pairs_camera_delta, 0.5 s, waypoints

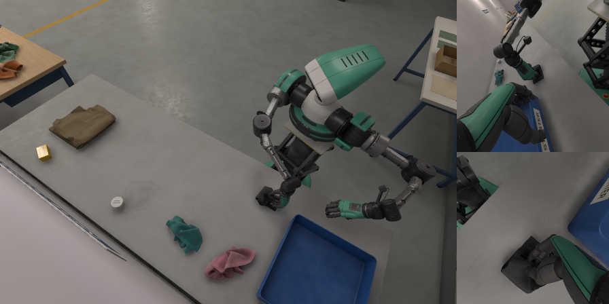R 229 229 1211, -60 13 79, 62 70 36, 6, tips 14 36 124, 21 57 125, 4 57 125, -13 52 122, -27 54 109. L 488 272 1032, -6 57 82, 90 38 -20, 67, tips 15 -5 124, 21 -88 125, 4 -88 125, -13 -88 121, -27 -89 109. Base. Camera 1161, 5 -57 -82

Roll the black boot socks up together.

R: position x=+7 y=+5 z=+0 rotation rx=-4.4 ry=+5.7 rz=-4.2 grip=+13 thumb thumb_x=+1 thumb_y=-9 thumb_z=+0 index index_x=+0 index_y=+7 index_z=+0 middle middle_x=+0 middle_y=+7 middle_z=+0 ring ring_x=+0 ring_y=+13 ring_z=+0 little little_x=+0 little_y=+13 little_z=+0 | L: position x=-1 y=-1 z=+0 rotation rx=+0.4 ry=-0.5 rz=-0.3 thumb thumb_x=+0 thumb_y=+0 thumb_z=+0 index index_x=+0 index_y=+0 index_z=+0 middle middle_x=+0 middle_y=+0 middle_z=+0 ring ring_x=+0 ring_y=+0 ring_z=+0 little little_x=+0 little_y=-2 little_z=+0 | base forward=+0 left=+0 turn_left=+0.0
